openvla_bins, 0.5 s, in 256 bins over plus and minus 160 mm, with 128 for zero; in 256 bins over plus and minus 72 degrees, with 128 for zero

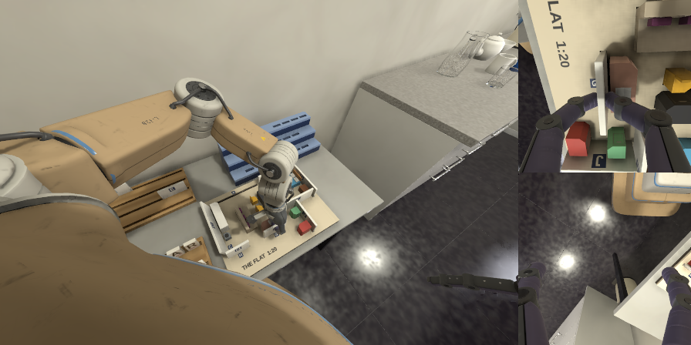R 392 227 308, 0 62 78, -88 -37 30, 126, tips 0 -74 146, 0 74 147. L 54 180 612, 6 63 77, -48 -66 58, 1, tips 0 6 145, 0 -11 146. Base. Head 29 52. Camera 663, 0 -62 -79

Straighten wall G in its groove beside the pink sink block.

128 128 128 128 128 128 255 128 128 128 128 128 128 128 127 127 128 128 128 20 128 152 142 128 92 149 128 128 128 128 128
